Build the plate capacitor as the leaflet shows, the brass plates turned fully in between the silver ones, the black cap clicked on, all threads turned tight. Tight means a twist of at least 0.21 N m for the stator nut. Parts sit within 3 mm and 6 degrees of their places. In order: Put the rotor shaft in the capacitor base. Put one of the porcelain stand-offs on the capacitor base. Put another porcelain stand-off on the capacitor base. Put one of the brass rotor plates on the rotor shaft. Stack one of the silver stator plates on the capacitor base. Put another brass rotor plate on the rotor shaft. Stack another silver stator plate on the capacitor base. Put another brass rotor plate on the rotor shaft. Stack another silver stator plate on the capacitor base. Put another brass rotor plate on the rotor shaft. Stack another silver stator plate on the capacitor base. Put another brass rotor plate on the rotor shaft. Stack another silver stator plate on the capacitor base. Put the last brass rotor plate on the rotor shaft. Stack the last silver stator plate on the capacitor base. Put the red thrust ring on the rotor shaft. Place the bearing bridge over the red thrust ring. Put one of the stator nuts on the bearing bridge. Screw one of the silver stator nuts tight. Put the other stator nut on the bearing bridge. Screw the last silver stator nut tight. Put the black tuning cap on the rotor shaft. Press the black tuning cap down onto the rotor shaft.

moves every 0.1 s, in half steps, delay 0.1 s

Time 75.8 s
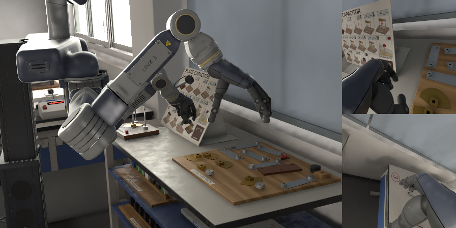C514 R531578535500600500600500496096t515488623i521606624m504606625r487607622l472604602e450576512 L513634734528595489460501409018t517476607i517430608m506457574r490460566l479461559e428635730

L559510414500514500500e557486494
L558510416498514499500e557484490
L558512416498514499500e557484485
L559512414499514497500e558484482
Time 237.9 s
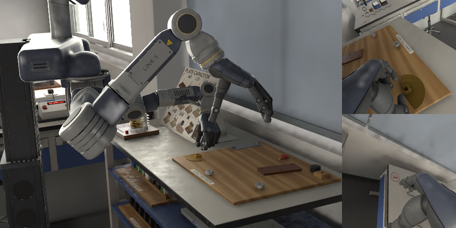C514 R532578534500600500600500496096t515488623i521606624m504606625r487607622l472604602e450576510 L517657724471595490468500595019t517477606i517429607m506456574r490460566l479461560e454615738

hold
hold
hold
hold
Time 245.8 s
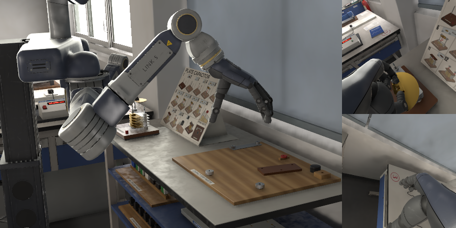C514 R532578533500600500600500495096t515488623i521606624m504606625r487607622l472604602e450576510 L454627820531595507521500402009t518470607i518437608m507455562r490457556l478459551e408627739

L483500525499468502500e506486516
L478510530500476500500
L472524534500488500500
L479524528
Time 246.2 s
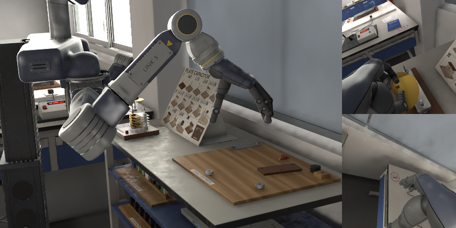C514 R532578533500600500600500495096t515488623i521606624m504606625r487607622l472604602e450576510 L450628826528595513543500410009t518470607i518437608m507455562r490457556l478459551e410625742

L488512512
hold
hold
hold
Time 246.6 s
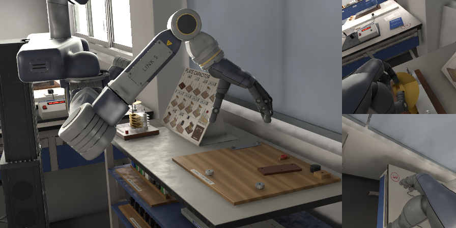C514 R531578533500600500600500495096t515488623i521606624m504606625r487607622l472604602e450576510 L447632830528595514544500410009t518470607i518437608m507455562r490457556l478459551e409625742

hold
L500500500503500499500
L500502500503500497500
L498500499503502497500
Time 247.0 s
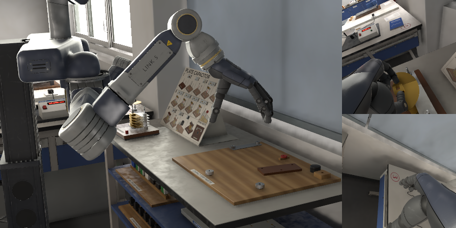C514 R532578533500600500600500495096t515488623i521606624m504606625r487607622l472604602e450576510 L448632829528595514544501410009t518470607i518437608m507455562r490457556l478459551e409625741

L498500499t499493497
L499506497501500498500
L499512497
L498518499
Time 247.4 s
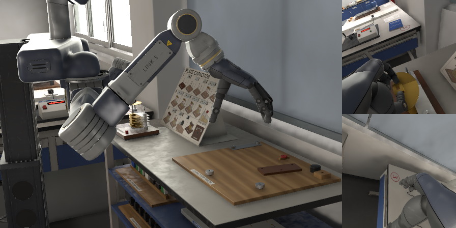C514 R532578533500600500600500495096t515488623i521606624m504606625r487607622l472604602e450576510 L448633829530594516544501410009t517470607i518437608m507455562r490457556l478459551e409627740

L498524499
L498528499
L498530499
L498526499
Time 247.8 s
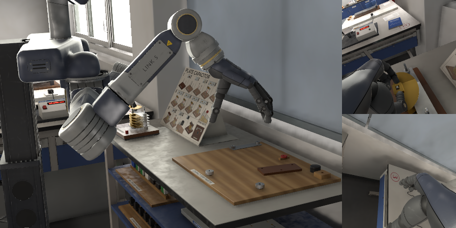C514 R532578533500600500600500495096t515488623i521606624m504606625r487607622l472604602e450576510 L448638829530594516544501410009t517470607i518437608m507455562r490457556l478459551e409629738

L498518499
L498514499
L498514499
L498508499
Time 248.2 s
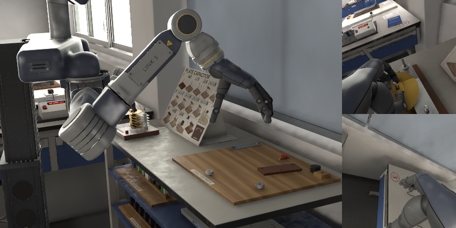C514 R532578533500600500600500495096t515488623i521606624m504606625r487607622l472604602e450576510 L448643829530594516544501410009t517470607i518437608m507455562r490457556l478459551e409631736

hold
hold
Lt500497499i501505498
Lt499500500i500501500
Lt500502500i500498500
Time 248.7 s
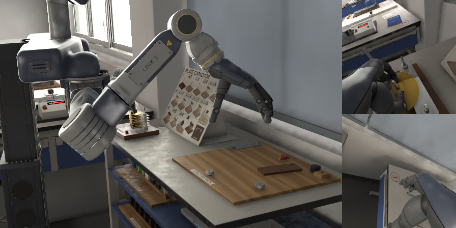C514 R532578533500600500600500495096t515488623i521606624m504606625r487607622l472604602e450576510 L448644829530594516544501410009t517470607i518437608m507455562r490457556l478459551e409631735

Lt500503500i500497500
Lt500504500i500496499
Lt500505500i499495500m500501503r500501502l500501501
Lt500503500i499496500m500501506r500502506l501503503
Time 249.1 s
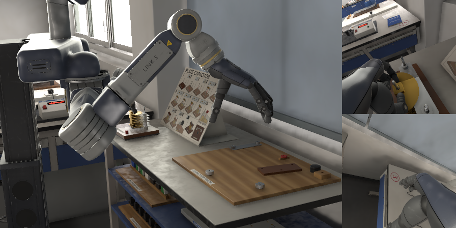C514 R532578533500600500600500495096t515488623i521606624m504606625r487607622l472604602e450576510 L448644829530594516544501410015t516474607i518433608m507455562r490457556l478459551e409631735

Lm500500507r500501504l501502505
Lm500500506r500503504
L498498499m500500505r500501504l500500502
L498482499m500501504r500502503l500499503
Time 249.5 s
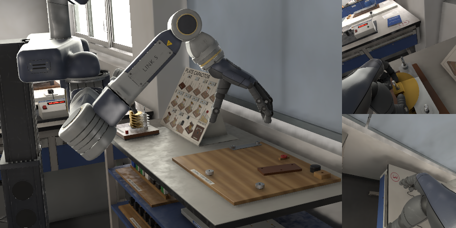C514 R532578533500600500600500495096t515488623i521606624m504606625r487607622l472604602e450576511 L448644829530594516544501410018t517476607i517430608m507456570r490460562l479461556e409631735

L498454499r500500502e493482521
L507434490500502500500i500500499m500500502r500500502l500500502
L523430473500504500500l500500501
L543444455500512500500
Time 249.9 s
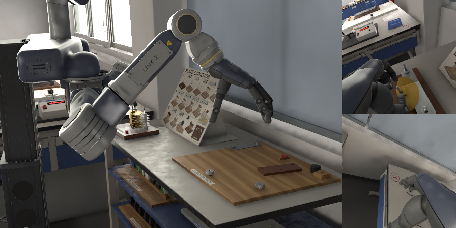C514 R531578533500600500600500495096t515488623i521606624m504606625r487607622l472604602e450576510 L449634828530594516543501410018t517476607i517430608m507456574r490460565l478461558e409628739

L556472441498526499500l501500501
L564494432498534499500
L571504426499534502500e506518481
L575508423499530502500e508516482
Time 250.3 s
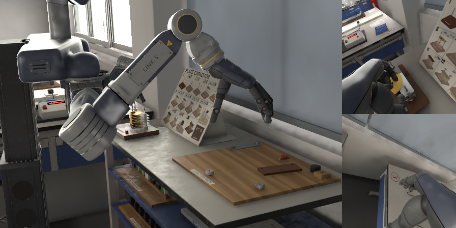C514 R532578533500600500600500495096t515488623i521606624m504606625r487607622l472604602e450576510 L462629814532594509525501403018t517476607i517430607m506456574r490460566l479461559e411629738

L573510422498530499500e512516481
L575510423498530499500e515516480
L575510423500530500500e516514483
L575512423500532500500e515512485
